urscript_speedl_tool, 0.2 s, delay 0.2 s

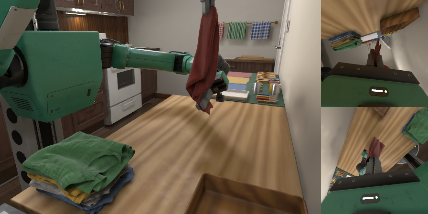R 117 -56 589, 8 100 1, -94 8 -32, 3. L 117 196 607, -38 40 -83, 74 -42 -53, 4. Base. Camera 352, 0 32 95, 100 1 0

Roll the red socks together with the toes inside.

speedl(in_tool([0.001, 0.006, 0.007, -0.01, -0.03, 0.01]), a=5) # right
rq_move(253) # right
speedl(in_tool([0.001, 0.002, 0.001, -0.32, 0.14, 0.42]), a=5) # left
rq_move(255) # left
set_base([0.000, 0.000, 0.00])
